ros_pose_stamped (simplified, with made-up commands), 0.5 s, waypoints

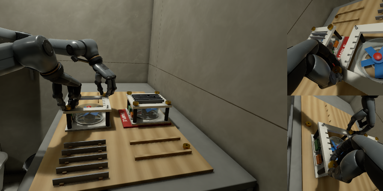R 530 35 934, 0 -1 -100, 61 79 -1, 15, tips 17 32 123, 25 66 124, 6 63 124, -13 41 58. L 670 180 934, 0 3 -100, -80 61 2, 15, tips 17 -31 123, 25 -63 125, 6 -63 124, -13 -41 58. Base. Camera 634 -574 1171, 27 91 -31, 96 -26 7
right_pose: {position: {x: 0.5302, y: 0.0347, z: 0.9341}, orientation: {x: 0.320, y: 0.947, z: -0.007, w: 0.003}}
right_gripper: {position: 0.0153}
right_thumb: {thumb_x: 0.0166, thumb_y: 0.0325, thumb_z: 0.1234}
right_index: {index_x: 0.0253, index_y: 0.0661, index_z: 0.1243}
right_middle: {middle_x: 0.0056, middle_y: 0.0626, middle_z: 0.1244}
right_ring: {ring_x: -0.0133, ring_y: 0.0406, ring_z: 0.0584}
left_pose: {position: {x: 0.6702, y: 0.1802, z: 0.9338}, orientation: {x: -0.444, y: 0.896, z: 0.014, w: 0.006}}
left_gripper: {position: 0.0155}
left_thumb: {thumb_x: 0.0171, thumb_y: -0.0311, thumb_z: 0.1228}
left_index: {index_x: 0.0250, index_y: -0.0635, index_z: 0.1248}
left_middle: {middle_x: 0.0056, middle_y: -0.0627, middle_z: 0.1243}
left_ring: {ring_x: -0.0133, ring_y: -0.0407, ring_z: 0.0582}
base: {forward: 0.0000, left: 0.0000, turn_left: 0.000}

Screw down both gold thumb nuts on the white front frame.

right_pose: {position: {x: 0.5312, y: 0.0377, z: 0.9339}, orientation: {x: 0.715, y: 0.699, z: -0.006, w: 0.011}}
right_gripper: {position: 0.0023}
right_thumb: {thumb_x: 0.0165, thumb_y: 0.0327, thumb_z: 0.1235}
right_index: {index_x: 0.0252, index_y: 0.0658, index_z: 0.1243}
right_middle: {middle_x: 0.0056, middle_y: 0.0625, middle_z: 0.1244}
right_ring: {ring_x: -0.0132, ring_y: 0.0411, ring_z: 0.0575}
left_pose: {position: {x: 0.6705, y: 0.1805, z: 0.9347}, orientation: {x: 0.007, y: 1.000, z: 0.009, w: 0.006}}
left_gripper: {position: 0.0022}
left_thumb: {thumb_x: 0.0170, thumb_y: -0.0312, thumb_z: 0.1229}
left_index: {index_x: 0.0250, index_y: -0.0632, index_z: 0.1246}
left_middle: {middle_x: 0.0056, middle_y: -0.0626, middle_z: 0.1243}
left_ring: {ring_x: -0.0132, ring_y: -0.0412, ring_z: 0.0579}
base: {forward: -0.0002, left: 0.0000, turn_left: 0.001}
